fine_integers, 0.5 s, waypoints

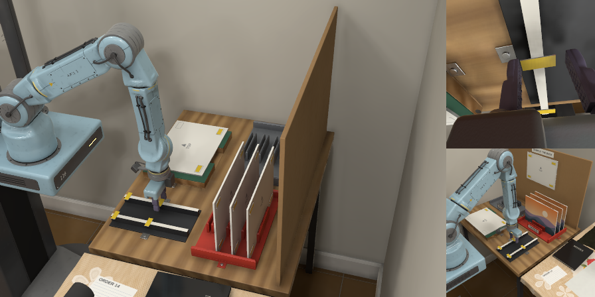R 466 42 36, 1 0 -100, 1 -100 0, 44. Base. Camera 1095 -1105 1181, -28 75 -60, 95 32 -4
46645,4177,3589,-31373,-150,-101,4422,0,0,0

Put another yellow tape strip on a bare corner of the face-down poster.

46633,4237,4289,-31388,-148,-76,2957,-7,53,1
